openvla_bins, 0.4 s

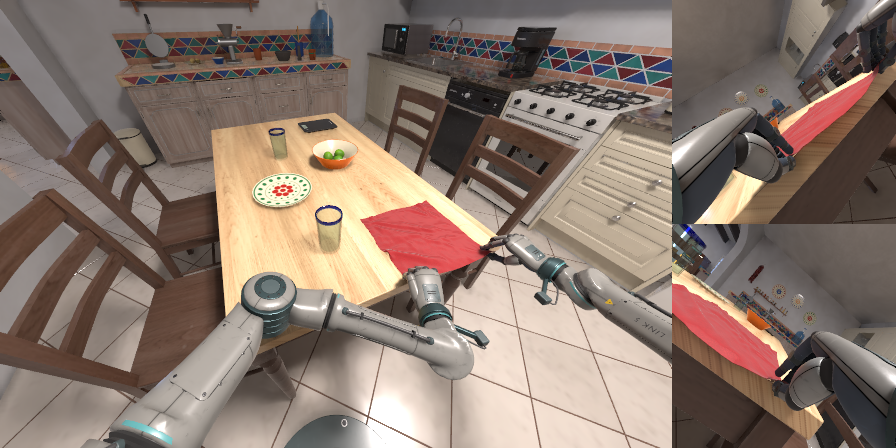R 457 81 678, -30 15 94, -35 -94 4, 1, tips 15 39 122, 21 59 122, 4 52 123, -13 52 120, -28 54 107. L 227 151 611, 2 11 99, -3 99 -11, 0, tips 15 -41 123, 21 -56 121, 4 -52 123, -13 -52 120, -27 -54 107. Camera 540, 0 -73 -69

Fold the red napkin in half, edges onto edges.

124 111 130 116 131 122 0 128 132 128 128 128 128 128 126 128 128 127 128 128 127 128 121 112 128 114 128 128 0 128 128 128 128 135 126 128 130 128 128 129 128 128 128 128
